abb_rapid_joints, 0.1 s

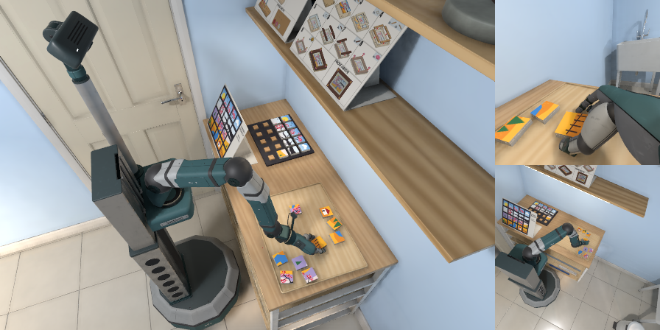R joints 35 63 104 -45 62, 601 -334 19, 74 13 -66, 17 -98 0, 38, tips 15 10 124, 15 82 125, 7 45 66. Torso joints 677. Base. Camera 178 -784 1227, 19 62 -76, 93 -35 -6
MoveAbsJ [35.0,63.1,103.7,-45.3,62.3], vmax, fine, tool0;
g_MoveTo 37.9;
Set_thumb [14.7,10.2,124.2];
Set_index [15.0,81.6,125.4];
Set_middle [6.5,44.6,65.9];
Set_torso [677.2];
Set_base [0.0,0.0,0.0];

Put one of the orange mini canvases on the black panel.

MoveAbsJ [35.0,62.2,104.3,-45.0,62.3], vmax, fine, tool0;
g_MoveTo 38.6;
Set_thumb [14.8,9.7,124.2];
Set_index [15.0,81.5,125.4];
Set_middle [6.6,44.6,65.8];
Set_base [0.1,0.0,0.0];
